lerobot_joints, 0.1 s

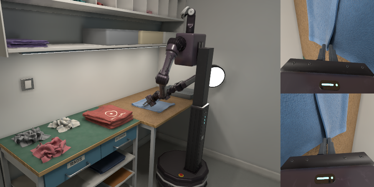R joints -21 13 -33 85 27 -16 -74, 397 -138 831, 74 0 -67, 67 0 74, 3. L joints 1 32 -71 83 42 -30 -44, 397 147 832, 75 0 -67, -67 0 -75, 10. Torso joints 945. Base. Camera -724 1758 1517, 57 -78 -28, -80 -60 3
{"right_j1.pos": -20.8, "right_j2.pos": 13.1, "right_j3.pos": -33.0, "right_j4.pos": 84.6, "right_j5.pos": 27.2, "right_j6.pos": -15.6, "right_j7.pos": -73.6, "right_grip.pos": 2, "left_j1.pos": 0.9, "left_j2.pos": 32.2, "left_j3.pos": -71.1, "left_j4.pos": 83.0, "left_j5.pos": 42.1, "left_j6.pos": -29.9, "left_j7.pos": -43.7, "left_grip.pos": 9, "t1.pos": 944.6, "forward.pos": 0.0, "left.pos": 0.0, "turn_left.pos": 0.0}

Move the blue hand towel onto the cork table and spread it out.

{"right_j1.pos": -20.7, "right_j2.pos": 13.2, "right_j3.pos": -32.9, "right_j4.pos": 85.0, "right_j5.pos": 27.0, "right_j6.pos": -16.2, "right_j7.pos": -73.6, "right_grip.pos": 14, "left_j1.pos": 0.9, "left_j2.pos": 32.4, "left_j3.pos": -71.0, "left_j4.pos": 83.4, "left_j5.pos": 42.0, "left_j6.pos": -30.1, "left_j7.pos": -43.8, "left_grip.pos": 14, "t1.pos": 944.5, "forward.pos": 0.1, "left.pos": 0.0, "turn_left.pos": 0.0}
